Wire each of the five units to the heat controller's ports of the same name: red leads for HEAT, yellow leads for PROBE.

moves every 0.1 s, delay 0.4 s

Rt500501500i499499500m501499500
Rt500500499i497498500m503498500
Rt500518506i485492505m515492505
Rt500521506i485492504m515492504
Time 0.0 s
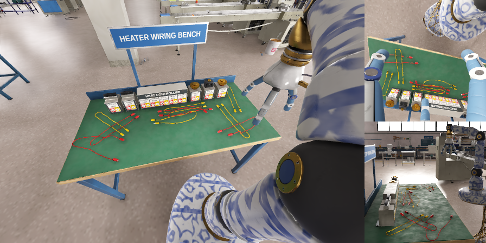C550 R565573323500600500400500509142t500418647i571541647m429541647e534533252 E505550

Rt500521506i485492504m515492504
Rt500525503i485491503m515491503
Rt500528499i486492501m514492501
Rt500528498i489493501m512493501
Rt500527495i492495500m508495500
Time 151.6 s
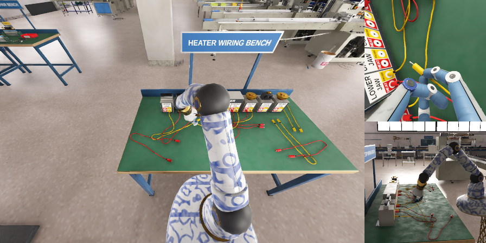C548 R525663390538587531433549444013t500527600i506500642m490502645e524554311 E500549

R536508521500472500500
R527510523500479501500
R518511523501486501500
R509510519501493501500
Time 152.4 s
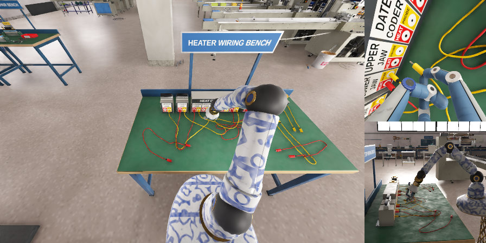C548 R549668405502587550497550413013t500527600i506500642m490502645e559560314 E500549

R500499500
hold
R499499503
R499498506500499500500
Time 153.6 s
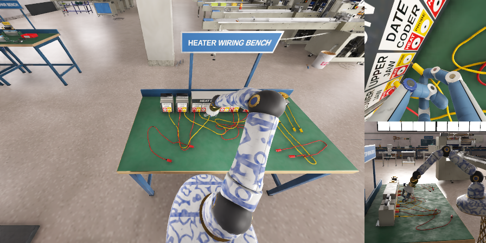C548 R549668413500588548500548412013t500527600i506500642m490502645e563566318 E500549

R500499502499499500500
R500499504
R500500505
R500500505
R500500504
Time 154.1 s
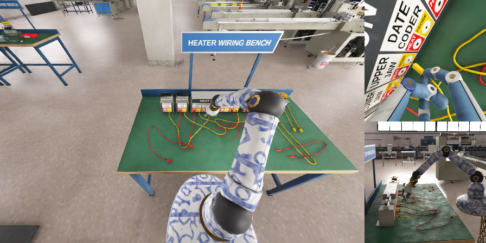C548 R549668413500588548500548412013t500527600i506500642m490502645e563566318 E500549

R500499503
R500499502
hold
R500500501
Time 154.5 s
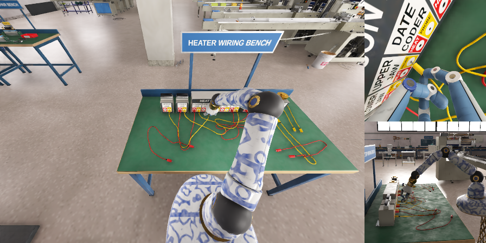C548 R549668415500588547500547412013t500527600i506501642m489502645e564568319 E500549

hold
hold
R500500503
R500499506
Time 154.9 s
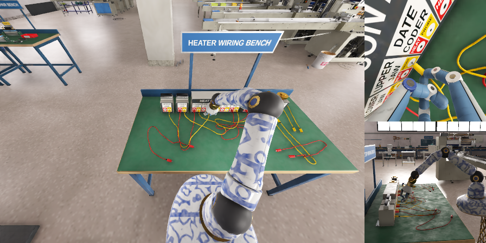C548 R549668415500588547501547412013t500527600i506501642m490502645e564568319 E500549

R499498509
R499498510500500500500t500501502i492497496m508497497
R500498510t500500499i492495495m508495496
R500497511i492493494
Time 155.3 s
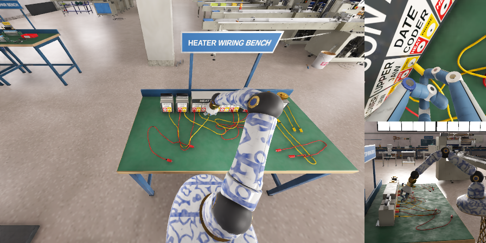C548 R549668416500588547501547412014t500527600i506502642m489503645e564569320 E500549

R500497511i492491493m508492495
R500497510
R499498509m507490495
R499498509
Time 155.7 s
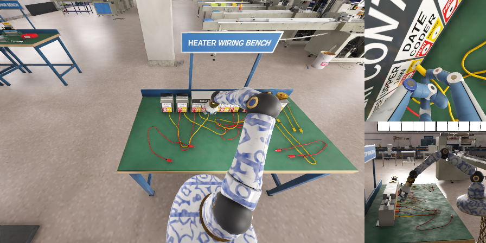C548 R549667419500588547501547412016t500527599i507505644m489506646e564571321 E500549

hold
hold
hold
R500501504
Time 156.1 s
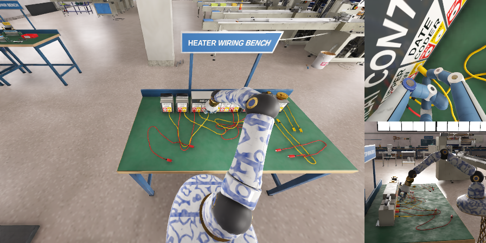C548 R549667421500589546501546411019t500527599i508507644m489510647e564572322 E500549

R500502500
R500503496
R499503494
R500503494
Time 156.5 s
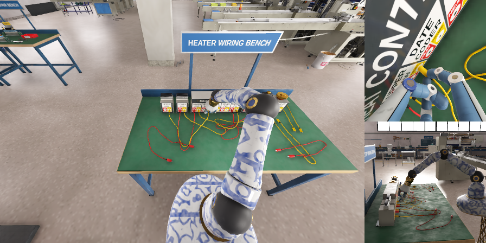C548 R549667420500589546501546411019t500527599i508507644m489510647e564572322 E500549

R500503495i491497495m508497496
R500502497t500501501m506500498
hold
Rt500501502i493499496m506501499
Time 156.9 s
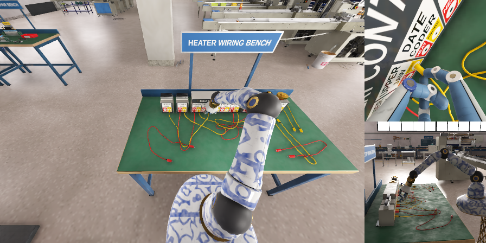C548 R549668418500588547501547412013t500527599i506499641m490500645e564570320 E500549

Rt500501502i493498496
Ri509505504m494503500
Rt500499499i507505502
Rt500499498i506505501
Ri508506502m494505500
